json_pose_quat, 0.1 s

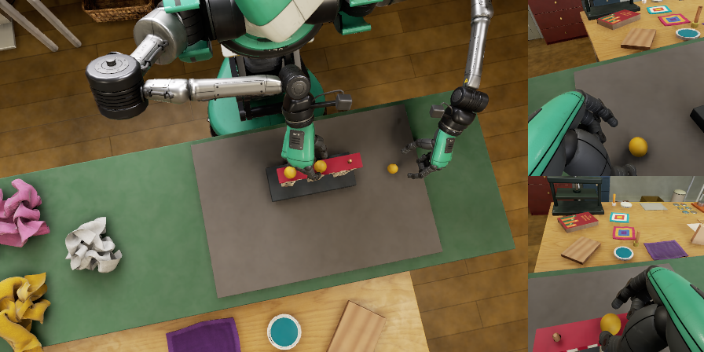R 487 38 1028, 25 44 -86, 87 -49 0, 19, tips 15 23 124, 15 70 125, 7 42 70, -10 41 62, -21 40 56. L 506 310 862, 1 -51 -86, -100 -1 -1, 35, tips 15 -12 124, 15 -81 125, 6 -43 74, -10 -40 66, -21 -39 60. Base. Camera 602 -119 1865, -13 3 -99, 19 98 0
{"right": {"position": [0.487, 0.038, 1.028], "rotation": [0.134, -0.834, -0.485, -0.227], "gripper": 0.019, "thumb": [0.015, 0.023, 0.124], "index": [0.015, 0.070, 0.125], "middle": [0.007, 0.042, 0.070], "ring": [-0.010, 0.041, 0.062], "little": [-0.021, 0.040, 0.056]}, "left": {"position": [0.506, 0.310, 0.862], "rotation": [0.185, 0.685, -0.678, 0.192], "gripper": 0.035, "thumb": [0.015, -0.012, 0.124], "index": [0.015, -0.081, 0.125], "middle": [0.006, -0.043, 0.074], "ring": [-0.010, -0.040, 0.066], "little": [-0.021, -0.039, 0.060]}, "base": [0.000, 0.000, 0.000]}

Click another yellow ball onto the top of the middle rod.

{"right": {"rotation": [0.134, -0.833, -0.485, -0.228], "thumb": [0.015, 0.022, 0.124], "index": [0.015, 0.070, 0.126], "middle": [0.007, 0.042, 0.073], "ring": [-0.010, 0.041, 0.065], "little": [-0.022, 0.040, 0.058]}, "left": {"index": [0.015, -0.080, 0.125], "middle": [0.007, -0.043, 0.074]}}
